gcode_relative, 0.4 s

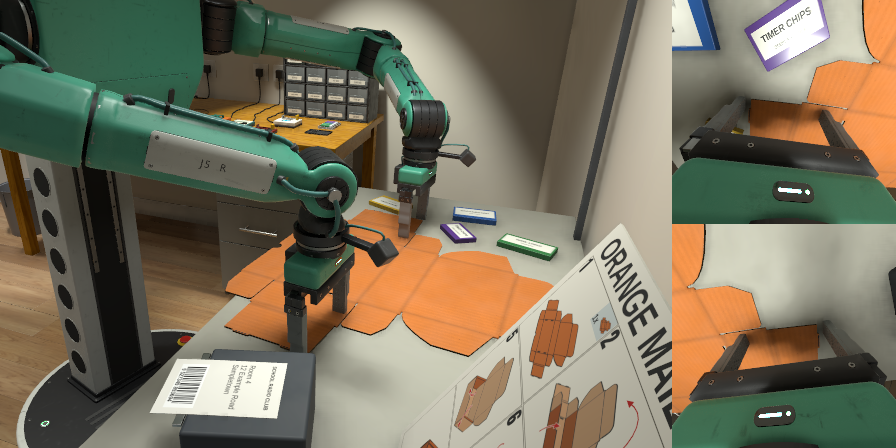R 661 -108 814, -1 3 -100, 18 -98 -3, 110. L 585 299 815, 1 -4 -100, 18 -98 4, 110. Base. Camera 1009 -572 1213, -53 75 -39, 81 59 3

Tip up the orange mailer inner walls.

T1 G91 G1 X-0.7 Y7.2 Z3.0
T2 G91 G1 X1.1 Y-7.8 Z3.0
